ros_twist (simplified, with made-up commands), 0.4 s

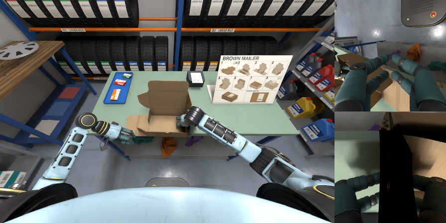R 465 -112 884, 38 1 -92, 0 100 1, 3, tips 19 -10 108, 19 9 108, -19 8 106, -19 -11 108. L 341 191 922, -7 -65 -76, 5 75 -65, 3, tips 18 10 131, 19 -10 131, -19 -10 131, -19 10 131. Base. Head 0 55. Camera 124 0 1490, 57 0 -82, 0 -100 0

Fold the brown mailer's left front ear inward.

right_twist: {linear: {x: -0.016, y: 0.001, z: 0.003}, angular: {x: 0.01, y: 0.00, z: 0.03}}
right_gripper: {position: 0.000}
right_thumb: {thumb_x: 0.000, thumb_y: 0.000, thumb_z: 0.000}
right_index: {index_x: 0.000, index_y: 0.000, index_z: 0.000}
right_middle: {middle_x: 0.000, middle_y: 0.000, middle_z: 0.000}
right_ring: {ring_x: 0.000, ring_y: 0.000, ring_z: 0.000}
left_twist: {linear: {x: 0.022, y: -0.035, z: -0.046}, angular: {x: -0.13, y: -0.34, z: 0.18}}
left_gripper: {position: 0.004}
left_thumb: {thumb_x: 0.000, thumb_y: 0.000, thumb_z: 0.000}
left_index: {index_x: 0.000, index_y: 0.000, index_z: 0.000}
left_middle: {middle_x: 0.000, middle_y: 0.000, middle_z: 0.000}
left_ring: {ring_x: 0.000, ring_y: 0.000, ring_z: 0.000}
cmd_vel: {linear: {x: 0.000, y: 0.000}, angular: {z: 0.000}}
head: {pan: 0.00, tilt: 0.00}
